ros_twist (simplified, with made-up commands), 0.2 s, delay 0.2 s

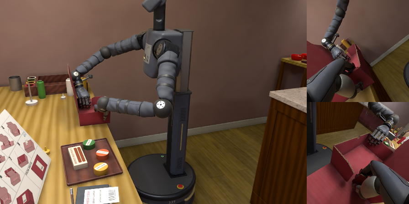R 488 -138 797, -13 -1 -99, -27 96 3, 0, tips 16 37 124, 21 53 126, 4 51 124, -12 47 121, -27 49 109. L 410 116 819, 0 -31 -95, 0 95 -31, 17, tips 16 -37 122, 21 -69 125, 4 -69 125, -12 -70 121, -27 -69 109. Base. Camera 554 1522 1480, -28 -88 -37, -96 29 2

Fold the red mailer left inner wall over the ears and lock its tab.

right_twist: {linear: {x: 0.000, y: 0.000, z: 0.000}, angular: {x: 0.00, y: 0.00, z: 0.00}}
right_gripper: {position: 0.000}
right_thumb: {thumb_x: 0.000, thumb_y: 0.000, thumb_z: 0.000}
right_index: {index_x: 0.000, index_y: 0.000, index_z: 0.000}
right_middle: {middle_x: 0.000, middle_y: 0.000, middle_z: 0.000}
right_ring: {ring_x: 0.000, ring_y: 0.000, ring_z: 0.000}
right_little: {little_x: 0.000, little_y: 0.000, little_z: 0.000}
left_twist: {linear: {x: 0.000, y: 0.002, z: 0.008}, angular: {x: -0.17, y: 0.02, z: 0.03}}
left_gripper: {position: 0.000}
left_thumb: {thumb_x: 0.000, thumb_y: -0.006, thumb_z: -0.006}
left_index: {index_x: 0.000, index_y: 0.005, index_z: -0.005}
left_middle: {middle_x: -0.001, middle_y: 0.006, middle_z: -0.001}
left_ring: {ring_x: 0.000, ring_y: 0.008, ring_z: -0.003}
left_little: {little_x: 0.000, little_y: 0.000, little_z: 0.000}
cmd_vel: {linear: {x: 0.000, y: 0.000}, angular: {z: 0.00}}
